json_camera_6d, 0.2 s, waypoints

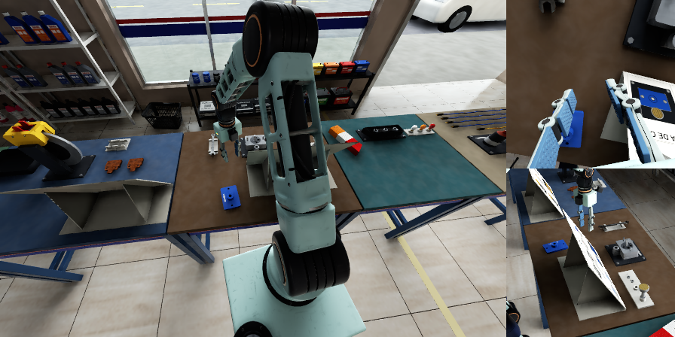R -100 -63 813, 0 61 79, 81 -46 36, 50. Camera 726, 0 -61 -79
{"arm": {"position": [-0.100, -0.063, 0.813], "rotation": [-0.585, -0.644, 0.493, 0.811, -0.462, 0.359], "gripper": 0.050}}

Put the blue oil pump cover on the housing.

{"arm": {"position": [-0.105, -0.020, 0.785], "rotation": [-0.585, -0.640, 0.498, 0.811, -0.458, 0.363], "gripper": 0.050}}
